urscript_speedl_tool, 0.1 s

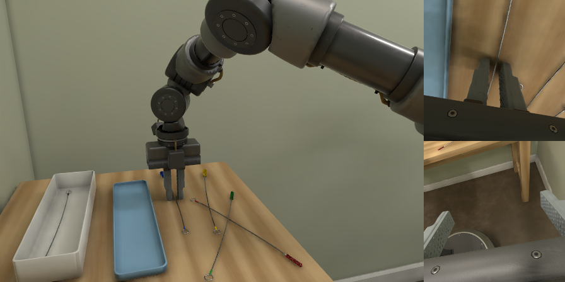R 554 117 851, -79 57 -25, -27 5 96, 110. L -82 337 687, 0 100 0, 96 0 28, 14. Camera 349, 0 30 96, 100 0 0

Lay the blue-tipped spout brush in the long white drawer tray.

speedl(in_tool([0.000, 0.000, 0.000, 0.00, 0.00, 0.00]), a=5) # right
rq_move(0) # right
speedl(in_tool([0.001, 0.000, 0.000, 0.00, 0.00, 0.00]), a=5) # left
rq_move(229) # left
